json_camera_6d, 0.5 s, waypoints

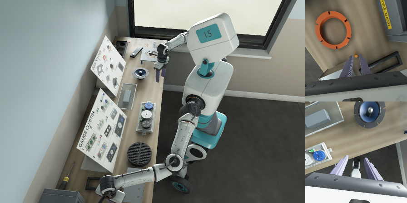R 57 -178 1625, -4 66 75, 56 -61 56, 65. L -199 521 1105, -3 66 75, -93 -30 23, 26. Base. Camera 1225, 3 -66 -75
{"right": {"position": [0.057, -0.178, 1.625], "rotation": [-0.828, -0.444, 0.343, 0.559, -0.610, 0.561], "gripper": 0.065}, "left": {"position": [-0.199, 0.521, 1.105], "rotation": [-0.378, 0.691, -0.616, -0.925, -0.303, 0.229], "gripper": 0.026}, "base": [0.000, 0.000, 0.000]}

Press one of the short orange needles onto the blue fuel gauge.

{"right": {"position": [0.057, -0.178, 1.625], "rotation": [-0.828, -0.444, 0.343, 0.559, -0.610, 0.561], "gripper": 0.065}, "left": {"position": [-0.199, 0.531, 1.120], "rotation": [-0.380, 0.687, -0.620, -0.925, -0.301, 0.233], "gripper": 0.026}, "base": [0.000, 0.000, 0.000]}
